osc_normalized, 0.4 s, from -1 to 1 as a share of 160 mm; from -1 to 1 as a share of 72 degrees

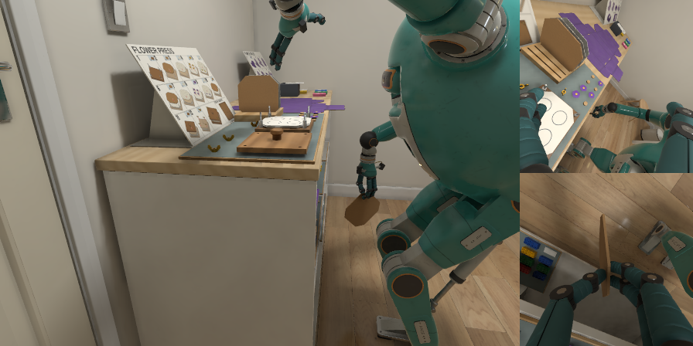R 167 -351 466, 0 0 -100, -57 82 0, 0, tips 0 -8 145, 12 10 146, -12 8 147. L 412 -55 1054, 0 -87 -50, -70 -35 62, 126, tips 0 91 135, 12 -89 137, -12 -90 136. Base. Camera 295 923 1016, 23 -91 -34, -97 -23 -4

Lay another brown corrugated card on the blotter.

[-0.081, -0.294, 0.484, 0.000, 0.001, -0.072, 1.00, 0.000, 0.000, 0.000, 0.000, 0.000, 0.000, 0.000, 0.000, 0.000, 0.000, 0.000, 0.000, 0.000, 0.000, 0.000, -1.00, 0.000, 0.000, 0.000, 0.000, 0.000, 0.000, 0.000, 0.000, 0.000, 0.000, 0.000, 0.000]
